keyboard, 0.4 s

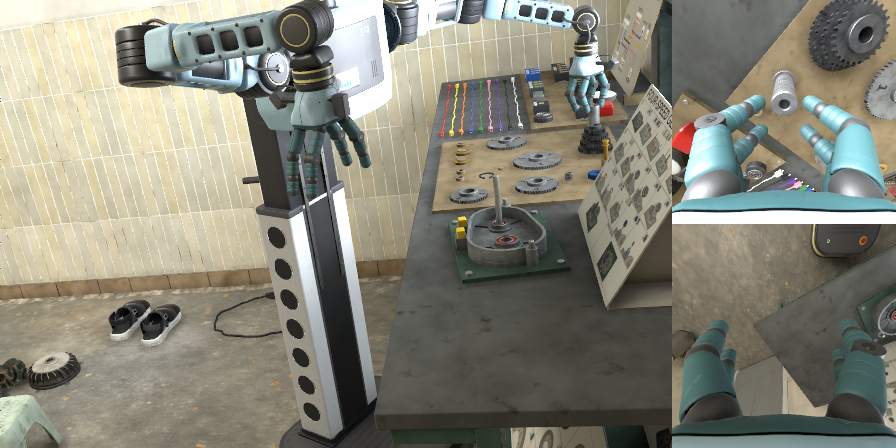R -67 362 1101, 0 100 0, 62 0 78, 112, tips 19 -66 131, 19 66 131, -19 66 131, -19 -66 131. L 583 573 1992, 0 100 0, -82 0 -57, 38, tips 18 27 131, 19 -27 131, -19 -27 131, -19 27 131. Base. Camera 677, -6 37 93, 99 16 0

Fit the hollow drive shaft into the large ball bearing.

L> f1 x7 thumb 0 -5 0 index 0 6 0 middle 0 5 0 ring 0 -5 0
